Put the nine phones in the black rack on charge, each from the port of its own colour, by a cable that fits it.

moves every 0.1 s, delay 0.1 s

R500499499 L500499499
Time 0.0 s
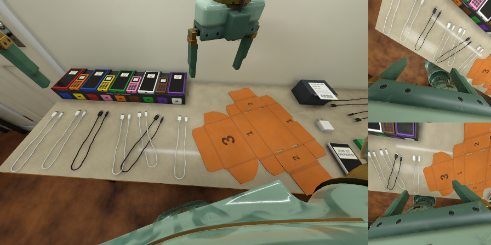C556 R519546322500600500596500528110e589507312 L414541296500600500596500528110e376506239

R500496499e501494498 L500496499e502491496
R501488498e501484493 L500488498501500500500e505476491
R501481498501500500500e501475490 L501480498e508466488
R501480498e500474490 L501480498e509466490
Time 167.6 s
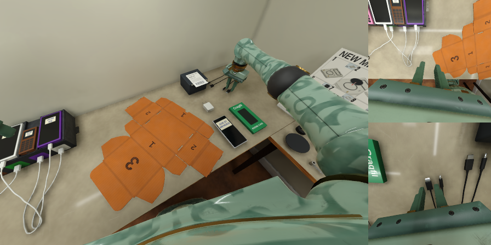C556 R567623392499600499429500570024e571556321 L399561281500600500596500528025e367515217

R500503500
hold
hold
hold
R500500500500500500490
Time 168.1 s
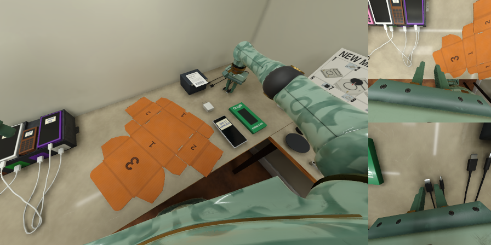C556 R567625392500600500429500570024e569556321 L399561281500600500596500528025e367515218

R500502500
R500505500
R500508500
R500509499
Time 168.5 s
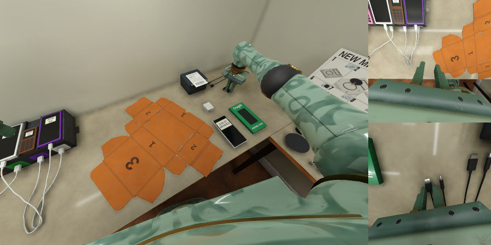C556 R567626393500600500429500570016e566555322 L399561282500600500596500528025e367515218

hold
hold
R500505500500500500492
R500505500500500500492
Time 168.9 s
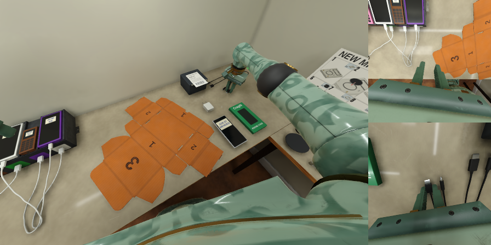C556 R567627392500600500429500570015e564555322 L399561282500600500596500528025e367515218

R500504500500500500492e505504499
Re506504499
R500503500
R500497500
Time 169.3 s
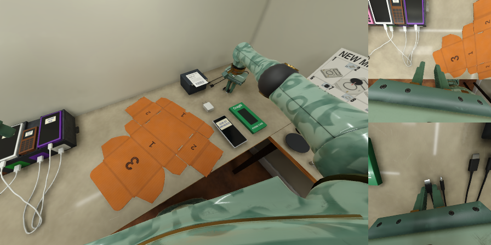C556 R567626392500600500429500570015e565555322 L399561281500600500596500528025e367515218

R500488499
R500474498500502500500
R499462497500506500500
R496454495500515501500
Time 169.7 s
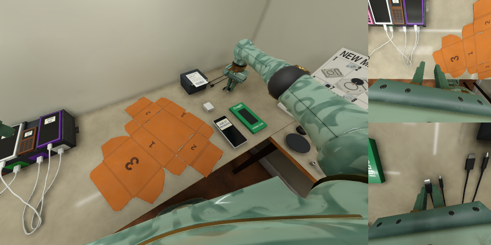C556 R567621392500600500429500571015e573555321 L399561281500600500596500528025e367515217

R494449493500525501500
R493444492499533500500
R491440491499538500500
R490439490499540500500
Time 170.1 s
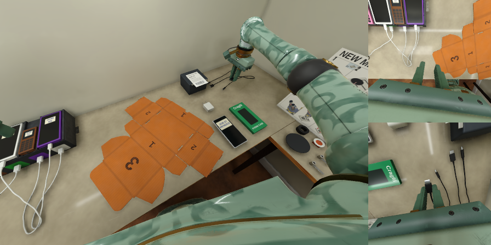C556 R565601390500600501455499589015e582549320 L399561281500600500596500528025e367515217

R490440490499540501500
R491440490499540501500
R490439491500541501500
R490439492500538503500
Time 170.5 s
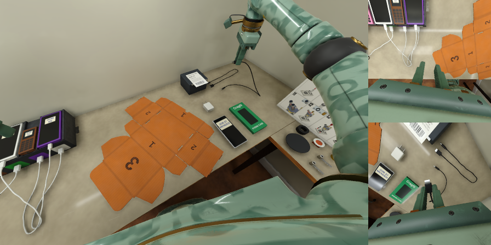C556 R561576386500600500511500599015e585537320 L399561281500600500596500528025e367515217

R490438493502534506500
R491439495505527510500
R492438497509521514500
R493438499513516517500
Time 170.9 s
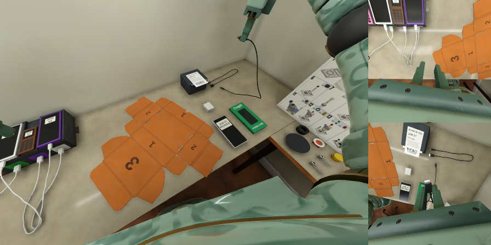C556 R557551384493600506556499583015e586523318 L399561281500600500596500528025e367515217

R494438501515514518500
R494437502517513517500
R494437502516512516500
R496441501514510512500
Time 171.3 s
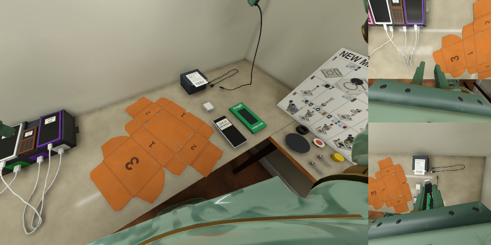C556 R554525384473592529573500568015e593515314 L399561281500600500596500528025e367515217

R497445500510507508500
R498451500506504504500
R499455500
R500459500
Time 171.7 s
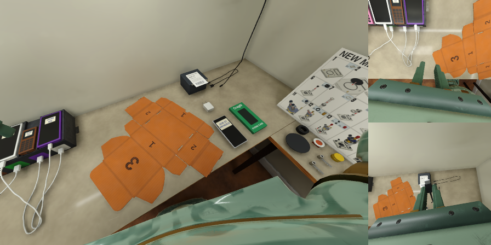C556 R552502385466582545580500560015e591507311 L399561281500600500596500528025e367515218

R500462500
R500471500
R500481500
R501491500
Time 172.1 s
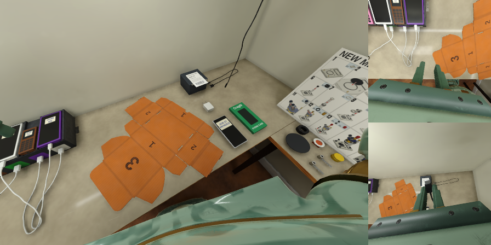C556 R552486385465582545580500560015e577493309 L399561281500600500596500528025e367515218

hold
hold
hold
hold
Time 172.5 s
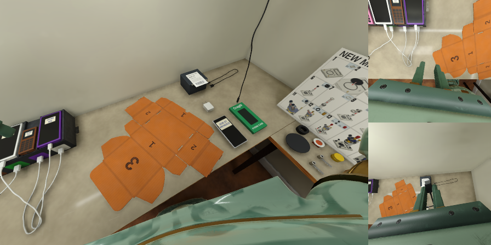C556 R552484385466582546580500560015e573490308 L399561281500600500596500528025e367515217

hold
hold
hold
hold
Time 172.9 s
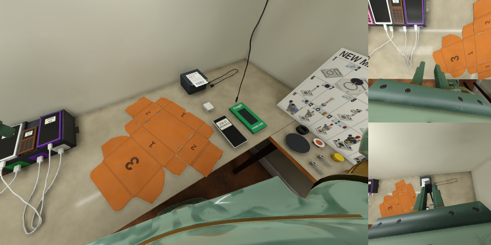C556 R552484385466582546580500560015e573490308 L399561281500600500596500528025e367515217

hold
hold
hold
hold
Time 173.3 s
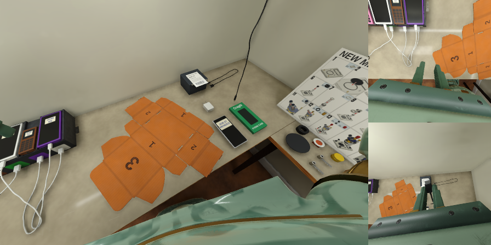C556 R552484385466582546580500560015e573490308 L399561281500600500596500528025e367515217

hold
hold
hold
hold
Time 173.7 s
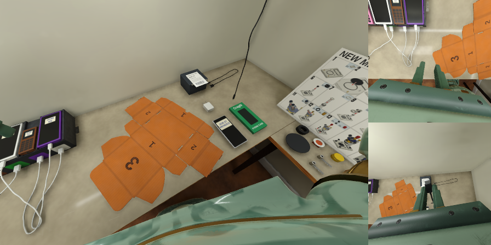C556 R552484385466582546580500560015e573490308 L399561281500600500596500528025e367515217

hold
hold
hold
hold
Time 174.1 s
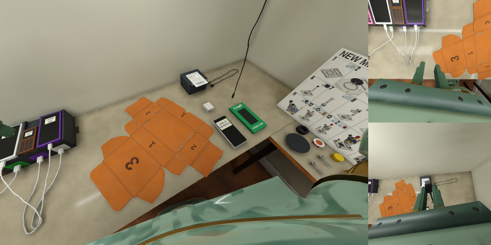C556 R552484385466582546580500560015e573490308 L399561281500600500596500528025e367515217

hold
hold
hold
hold
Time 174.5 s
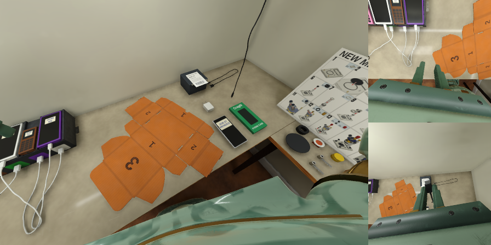C556 R552484385466582546580500560015e573490308 L399561281500600500596500528025e367515217

hold
hold
hold
hold
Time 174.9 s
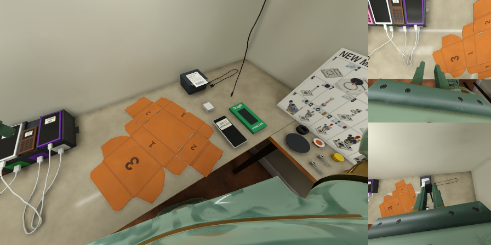C556 R552484385466582546580500560015e573490308 L399561281500600500596500528025e367515217

hold
hold
hold
hold
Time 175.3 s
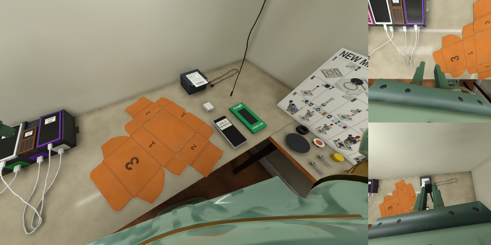C556 R552484385466582546580500560015e573490308 L399561281500600500596500528025e367515217

hold
hold
hold
hold
